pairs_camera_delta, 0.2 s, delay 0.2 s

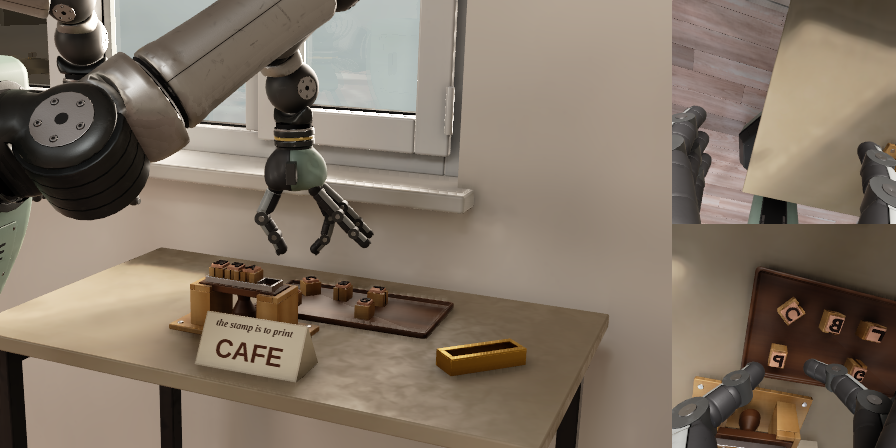R -56 30 1407, 3 97 23, 100 -1 -8, 34, tips 0 -26 144, 23 102 129, 0 25 146, -23 100 132. L -385 -50 1462, -2 97 24, 98 7 -20, 126, tips 0 76 145, 23 -74 147, 0 -74 147, -23 -74 147. Camera 461, 2 -97 -24

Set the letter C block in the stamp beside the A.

R: position x=+15 y=+21 z=+39 rotation rx=+1.1 ry=-29.4 rz=-7.3 grip=+1 thumb thumb_x=+0 thumb_y=+0 thumb_z=+0 index index_x=+0 index_y=+1 index_z=+0 middle middle_x=+0 middle_y=+0 middle_z=+0 ring ring_x=+0 ring_y=+3 ring_z=-3 | L: position x=+0 y=+0 z=+0 rotation rx=+0.0 ry=+0.0 rz=-0.1
